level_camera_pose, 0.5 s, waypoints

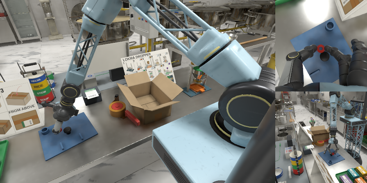R -434 595 559, -48 88 -4, -9 0 100, 22, tips 0 -25 176, 30 102 173, 0 20 178, -30 102 173. Camera 1470, -1 56 83, 100 3 0
R391649390452588496491500600022t500500500i500500500m500500500r500500500

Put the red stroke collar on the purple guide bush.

R417628403452588506513500599006t500508498i500495502m500489496r500494503
